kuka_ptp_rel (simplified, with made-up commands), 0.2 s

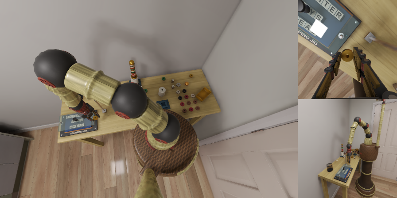R joints -19 38 24 99 -2 19 -160, 532 169 115, -1 -1 -100, 1 -100 1, 33. Torso joints 548. Camera 16 145 1070, 26 -34 -90, -79 -62 0

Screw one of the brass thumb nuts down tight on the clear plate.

PTP_REL {A1 -1.95, A2 0.09, A3 -2.54, A4 -3.17, A5 0.08, A6 5.50, A7 -0.40}
GRIP(24.9)
